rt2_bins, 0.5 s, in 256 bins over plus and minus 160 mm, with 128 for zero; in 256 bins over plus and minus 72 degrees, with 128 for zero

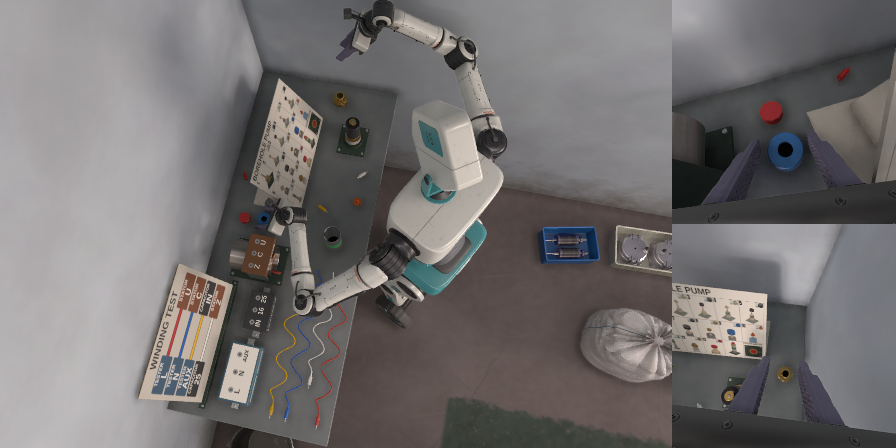R 630 -215 401, 44 23 -87, 46 -89 0, 42. L 553 348 41, 59 22 -78, 35 -94 0, 70. Base. Camera -99 541 1912, 22 -18 -96, -75 -66 -4

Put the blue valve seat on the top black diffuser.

0 128 128 128 128 128 128 171 128 128 116 128 128 128 115 128 128 128
